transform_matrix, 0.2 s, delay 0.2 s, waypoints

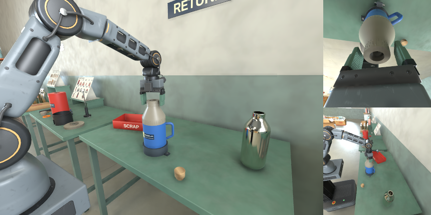R 547 -70 248, -1 0 -100, 24 -97 0, 79. Camera 21 -468 399, 80 54 -26, 55 -84 -4
matrix: 0.971 0.239 -0.007 0.547 0.239 -0.971 -0.002 -0.070 -0.007 0.000 -1.000 0.248; gripper: 0.079

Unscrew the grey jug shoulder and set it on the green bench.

matrix: 0.970 0.241 -0.010 0.547 0.241 -0.970 0.000 -0.070 -0.009 -0.003 -1.000 0.248; gripper: 0.031
